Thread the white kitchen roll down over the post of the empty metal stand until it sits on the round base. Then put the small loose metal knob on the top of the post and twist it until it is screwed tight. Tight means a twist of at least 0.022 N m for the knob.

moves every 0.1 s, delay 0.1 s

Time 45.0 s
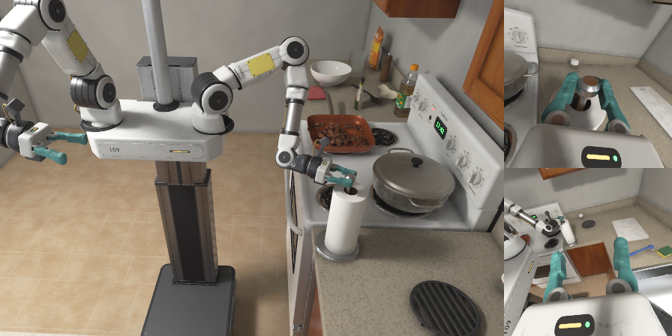C535 R407601413597519489490492401072e373547483 L572656459588506452452500412028e528588528

L497500500501519500500
L497500500501518501500
L498500501501512501500
L498500501
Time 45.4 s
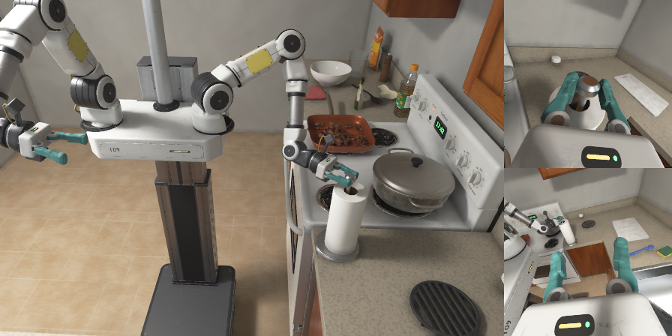C535 R407601413597519489490492401072e373547483 L572656458574507433433500426028e525584531

hold
hold
L498500501500500500517
hold
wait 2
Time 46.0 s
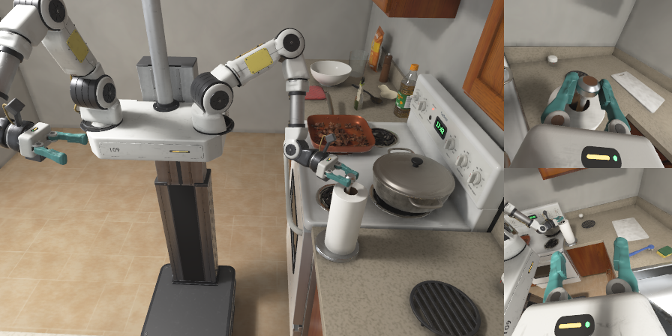C535 R407601413597519489490492401072e373547483 L572656458574507433433500426040e525584531

hold
L499499501
L499499501501499500500
L499499501503494504500
